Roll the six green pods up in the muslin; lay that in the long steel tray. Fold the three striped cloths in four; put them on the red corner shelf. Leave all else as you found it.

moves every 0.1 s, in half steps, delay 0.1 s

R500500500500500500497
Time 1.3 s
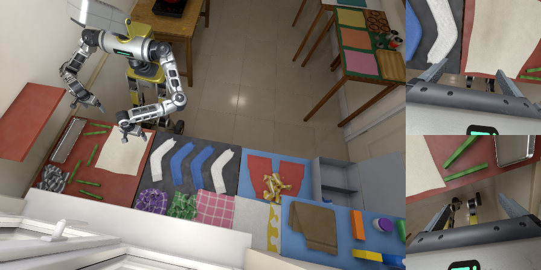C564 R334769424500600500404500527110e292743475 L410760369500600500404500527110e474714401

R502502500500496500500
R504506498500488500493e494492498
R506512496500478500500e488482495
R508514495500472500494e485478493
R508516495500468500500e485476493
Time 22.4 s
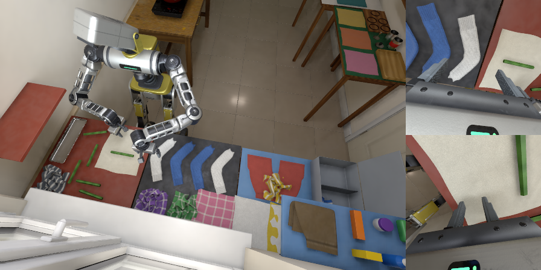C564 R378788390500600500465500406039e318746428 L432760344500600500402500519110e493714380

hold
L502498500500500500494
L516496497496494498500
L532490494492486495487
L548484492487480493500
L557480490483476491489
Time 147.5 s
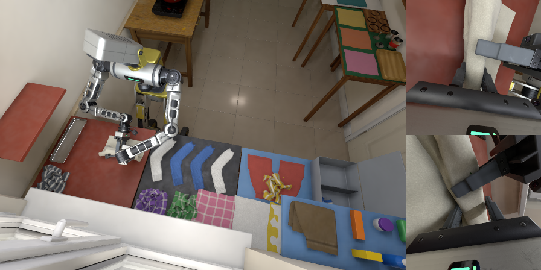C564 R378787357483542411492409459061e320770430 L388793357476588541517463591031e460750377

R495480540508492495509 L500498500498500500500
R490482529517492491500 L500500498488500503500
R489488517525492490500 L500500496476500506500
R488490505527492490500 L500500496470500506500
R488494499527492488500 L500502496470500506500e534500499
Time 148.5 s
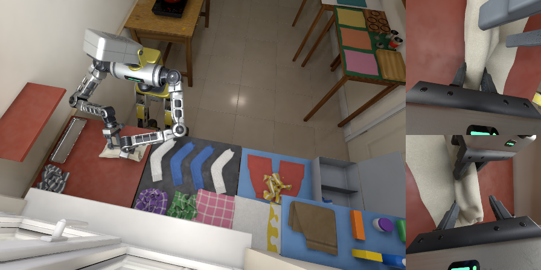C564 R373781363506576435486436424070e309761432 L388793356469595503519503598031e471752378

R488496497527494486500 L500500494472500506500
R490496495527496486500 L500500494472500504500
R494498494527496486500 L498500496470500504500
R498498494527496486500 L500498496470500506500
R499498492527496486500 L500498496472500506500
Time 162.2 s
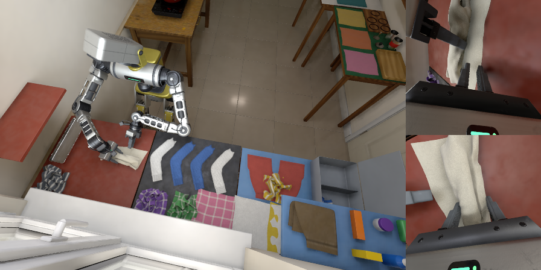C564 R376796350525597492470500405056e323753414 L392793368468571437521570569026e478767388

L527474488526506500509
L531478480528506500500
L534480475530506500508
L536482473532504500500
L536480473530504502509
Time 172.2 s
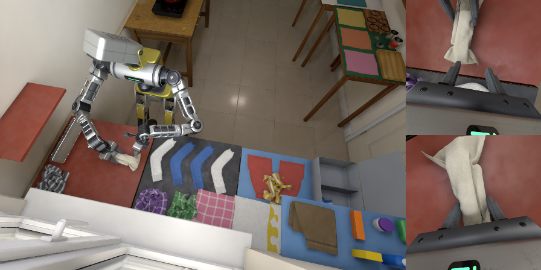C564 R376796350525597492470500405056e323753414 L409781357464592487530525592056e495752385

hold
hold
hold
hold
hold
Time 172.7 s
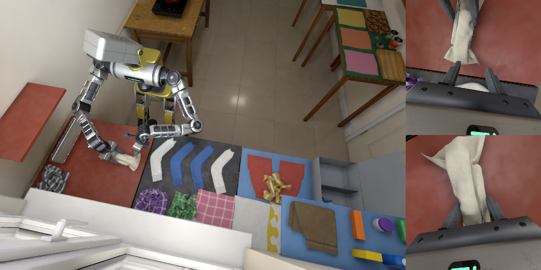C564 R376796350525596492470500405056e323753414 L409781357464592487530525592056e495752385

hold
hold
hold
hold
hold
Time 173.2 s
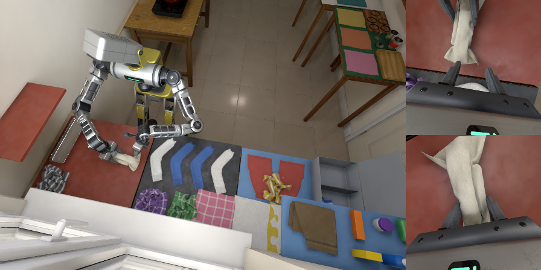C564 R376796350525596492470500405056e323753414 L409781357463592487530525592056e495752385

hold
hold
hold
hold
hold
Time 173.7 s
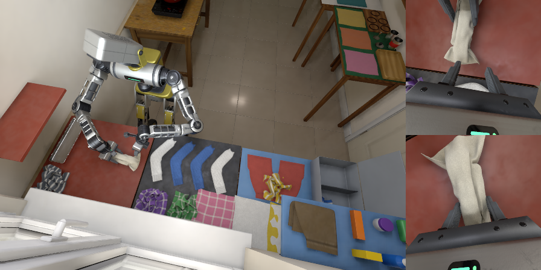C564 R376796350525597492470500405056e323753414 L409781357464592487530525592056e495752385

hold
hold
hold
hold
hold
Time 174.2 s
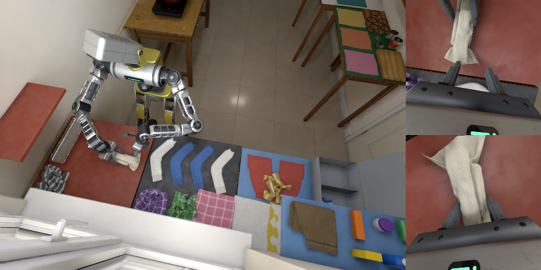C564 R376796350525597492470500405056e323753414 L409781357464592487530525592056e495752385

hold
R500502500500500500510
R500502500500500500509
hold
hold
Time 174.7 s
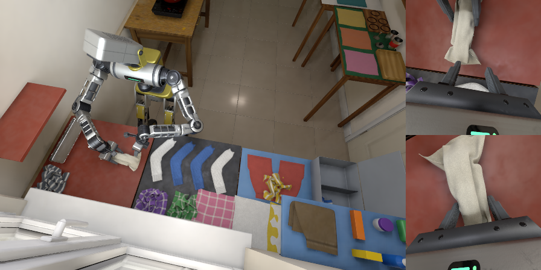C564 R376796350525597492470500405065e323753414 L409781357464592487530525592056e495752385

hold
hold
hold
hold
hold
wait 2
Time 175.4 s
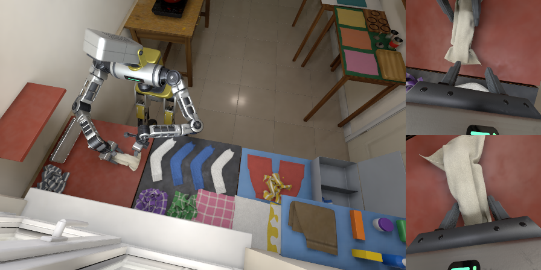C564 R376796350525597492470500405065e323753414 L409781357464592487530525592056e495752385

hold
hold
hold
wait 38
R498484500500500502503 L498502500502498496497
R496468502502500504490 L496506498505496490496
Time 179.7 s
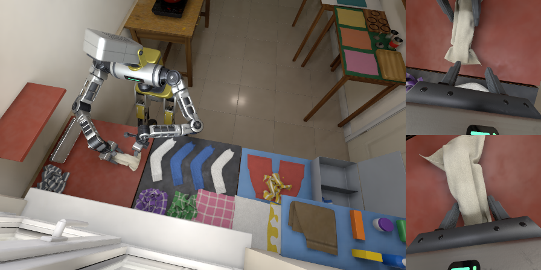C564 R376796350525597492470500405065e323753414 L409781357464592487530525592056e495752385

R489454509503500508496 L494510496507496483496
R481450515503500512494 L492514497508496479500
R468462524505500514500 L494518498508496477496
R456480535507500516487 L496520498508498479500
R451494540505500514500 L496520498509498481496
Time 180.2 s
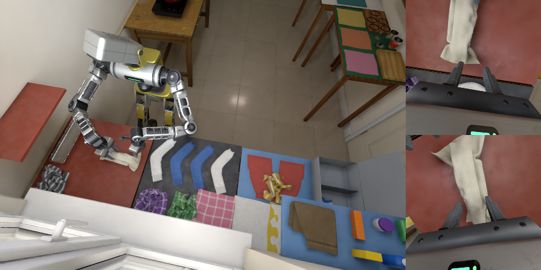C564 R372786354516598494470500405053e320747413 L408784356479597492529514595045e486751380

R449502542505500514489 L496518500507498481500
R449508542505500514500e464492525 L496518500505500484496
R451508540505500512495 L498518500505500486500
R460504531505500510500 L498514500505500488496
R474504522503500508500 L498510500503500492500
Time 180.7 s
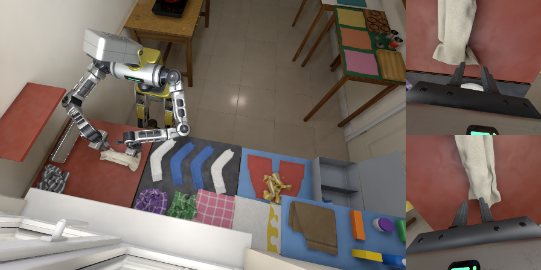C564 R358786365504600499470500405026e310745420 L407790356496600498530503595037e476750378

R487502511 L500504500502500496496
L500500500500500498500
L500500500500500500497
hold
R502502498500498500493
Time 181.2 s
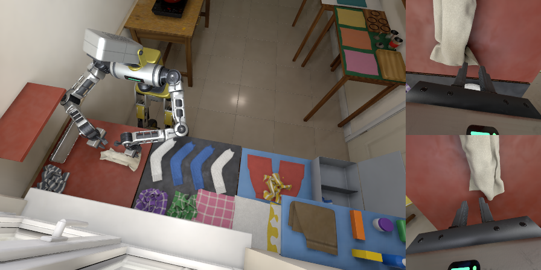C564 R354786368500600500469500405026e308745422 L406791356500600500530500595026e474750377

R506506498498494500500 L500502500
R512510497492492503488 L500506502
R518518499488488503500 L500508502
R522524496486484503494 L500510502
R518528495488486503500 L500514502
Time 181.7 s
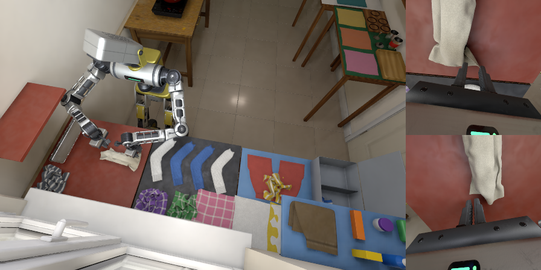C564 R357789367499600494476494403006e308747422 L406792356500600500530500595026e474750378

R514528495492490503500 L502518502
R508526495 L502518502
R504520498 L500514500
L498508500
R500502500
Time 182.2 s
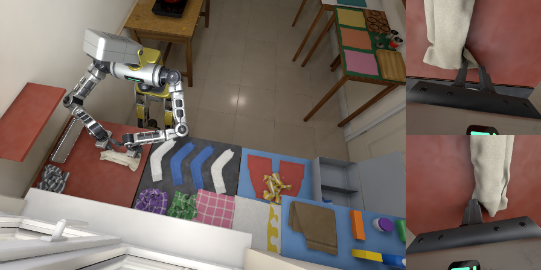C564 R360796366498599488483488402000e310750423 L407796357500600500530500595026e475752378

L500500500
R500500500
hold
R500506498 L500506500
R498510496 L500508498
R500510498
R500506500
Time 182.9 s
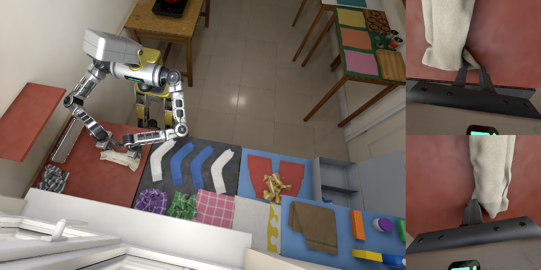C564 R359797366498599488483488402000e310750423 L407797356500600500530500595026e475752379

R500504500 L500502500
R500504500
R500504500 L500504500
R500506500
hold
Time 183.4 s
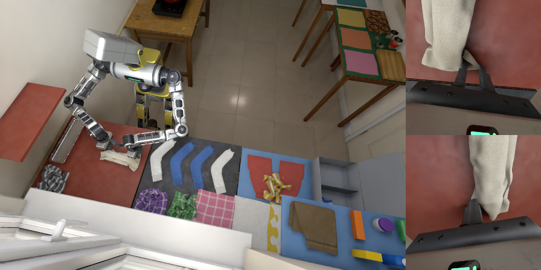C564 R360798366498599488483488402000e310751423 L407798356500600500530500595026e475753379

R500506498500500500514 L500502500500500500493
R500506494 L500504500
R497506492500500500508 L500504500500500500490
R497506492
R498506494500500500505 L500504498500500500495
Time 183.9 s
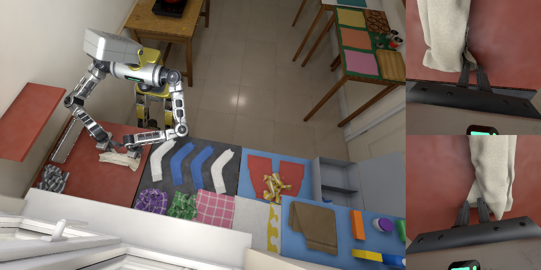C564 R359798365498599488484488402020e310750423 L407798357500600500530500595016e475753379

R498506496
R498506498500500500505 L500504500500498500497
R498506496
R496506498500500500506 L500502500500500498497
R496506496
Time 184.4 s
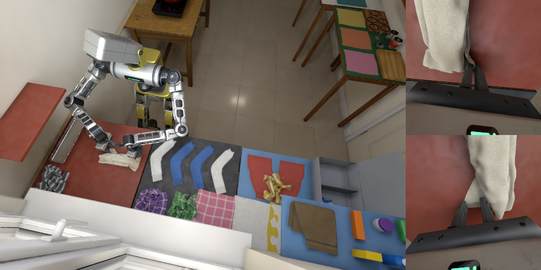C564 R359798364498599488484488402030e311750422 L407798357499600500529500596008e475753379

R496506498500500500505 L500504498
R496506498
R498506498
hold
R498508498
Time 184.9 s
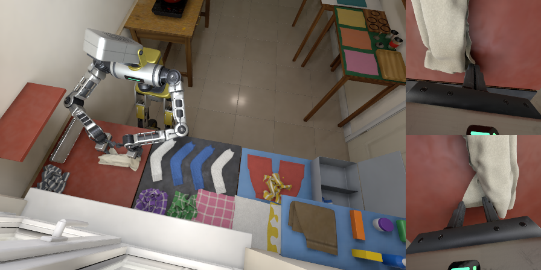C564 R359797363499599488484488402040e311750422 L406798356500600500530500596002e474753379

hold
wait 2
R496506500500500502494
R496506502504500502500
R496506502508502499497
R498506504508502499500
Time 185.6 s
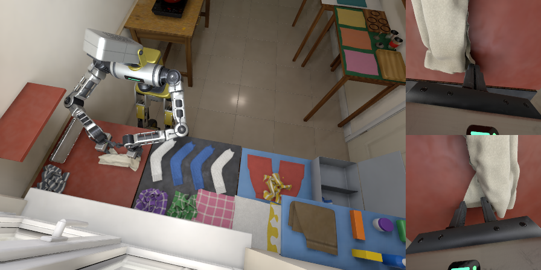C564 R359798363498599490484490402034e311750422 L406798356500600500530500596002e474753379

R498506502508500499500
R498508502510500499500
R498508500508500499500
R498506500508500499500
R498506500506500500500
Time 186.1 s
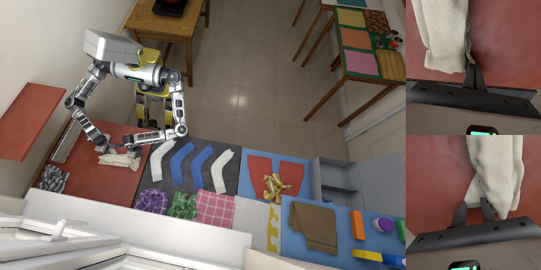C564 R358798364499600498483498401031e313750420 L406798356500600500530500596002e474753379

R500506500
R500506500500500500494
hold
R498508500500500500490
hold
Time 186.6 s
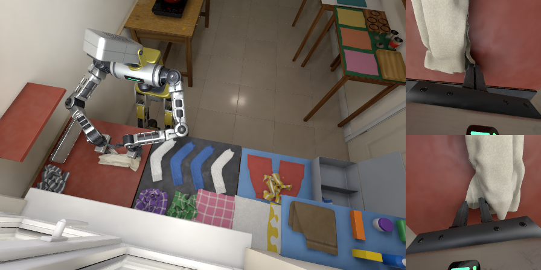C564 R359798364499600500483500401025e313750419 L406798356500600500530500596002e474753379

R498508502502500500504
hold
hold
hold
R498506500500500500492
hold
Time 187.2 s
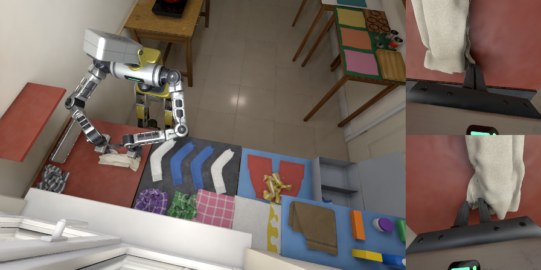C564 R358798364500600500484500401021e313750419 L406798356500600500530500596002e474753379

hold
R500508500502500500503
R500508500502500500497
hold
hold
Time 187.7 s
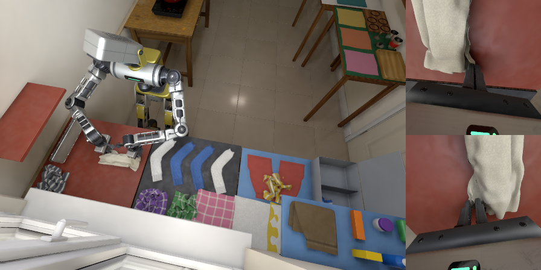C564 R358798364500600500484500401011e313750419 L406798356500600500530500596002e474753379

hold
R498506502500502500496
hold
R500508502
hold
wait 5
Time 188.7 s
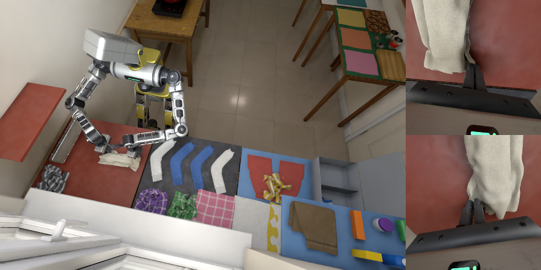C564 R358798364500600500483500401006e313750420 L406798356500600500530500596002e474753379

hold
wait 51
R498502502 L502498500
R494496504 L504492500500500502500
R490488505502502498490 L506488500500500504500
R486482505500502494500 L506484498500500504500
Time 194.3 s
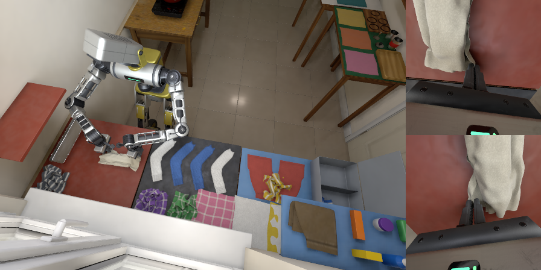C564 R358798364500600500483500402006e313750420 L407797356499600500530500596002e475753379

R484484507499502492500 L508484495502498506500
R482486507499502492500 L508484497502498506500
R482484505499502492500 L508486499502498506500
R484486505497502492500 L508486497502496506500
R488490505500500494500 L508490497502496506500
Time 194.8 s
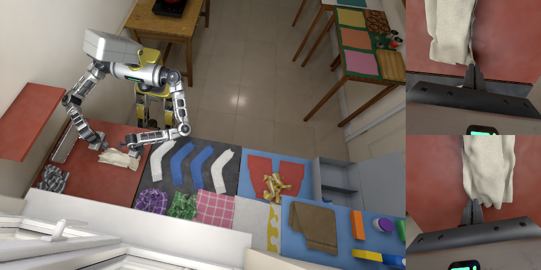C564 R353793366507600499481501402002e308748424 L409793356494600502528500596002e479752379

R490492505500500496500 L504492498
L502496498500500502500
hold
hold
hold
hold
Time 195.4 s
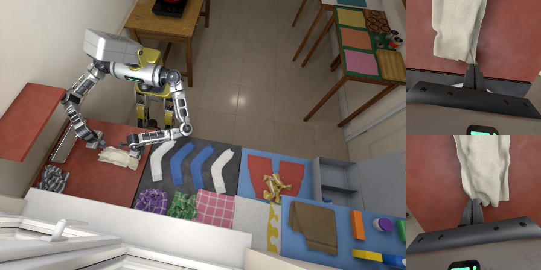C564 R352792367510599499481501402002e306748426 L410791355491600502527500596002e481751379

Re510520501
Re518536503
Re518536505
hold
hold
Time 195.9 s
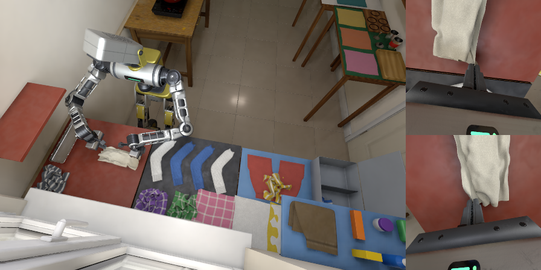C564 R352792367510599499481501402002e309754427 L410791355491600502527500596002e481751379

hold
hold
R500494498498502500500 L500494498498500500500
R498486498 L500486494
R496476496496504500500 L499478490496500500500
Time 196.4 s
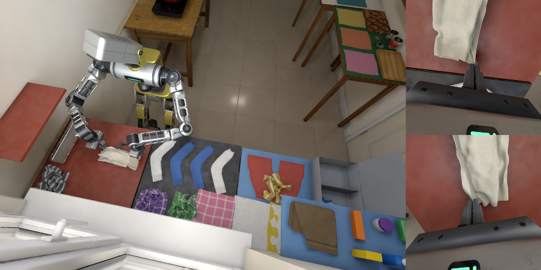C564 R352791366510599498480500402002e309754427 L410790355491600501527501596002e481751379

R496472494494504500500 L499474488494500500500
R497472490494504502500e490478497 L497472486494500500500
R497474488494504502500e490476495 L497474482496500502500
R493478482494502500500 L496478478496500502500
R492480479494500500500 L494480476494500500500
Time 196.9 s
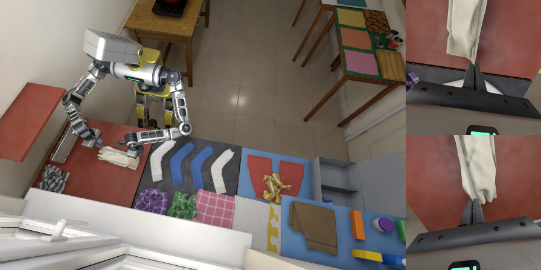C564 R351783364509599492477494403002e307750426 L409783351490599497527505596002e480748378

R492482477494500500500 L492482477494500500500
R494484476494500502500 L492486477494500502500
R495486480 L494488478
R497490486498500500500 L497492486498500500500
L500496494
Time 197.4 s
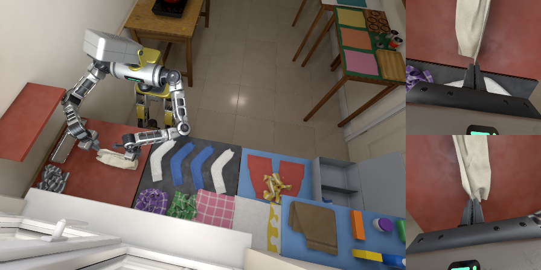C564 R349779358508599488477490403002e308747423 L408779345489599493527510596002e478745376

R500498498498500500500 L500498498
hold
hold
hold
hold
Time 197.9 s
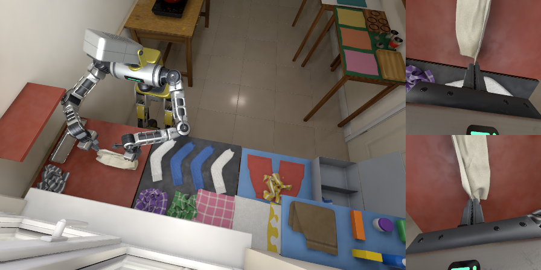C564 R349779358508599487477489403002e308747423 L407779344489599493527510596002e477745376

hold
hold
hold
hold
hold
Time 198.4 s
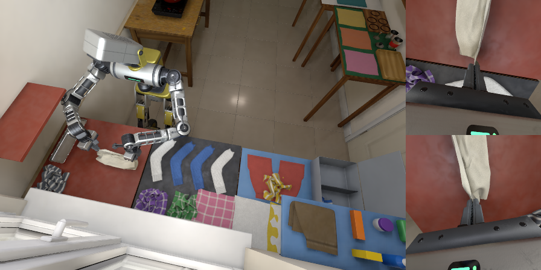C564 R349779358508599487477489403002e308747423 L407779344489599493527510596002e477745376

hold
hold
hold
hold
hold
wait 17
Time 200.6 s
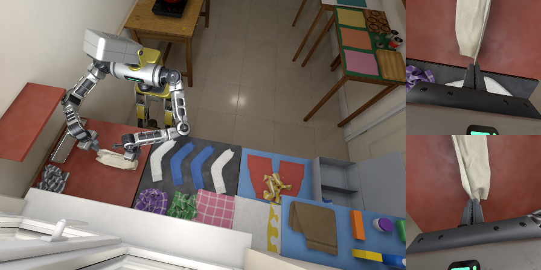C564 R349779358508599487477489403002e308747423 L407779344489599493527510596002e477745376

hold
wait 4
R498502494 L497502492498500500500
R495504486498500500500 L495504484496500500500
R494504478494500502500 L494504476496500502500
R492504475494500502500 L492504471494500502500
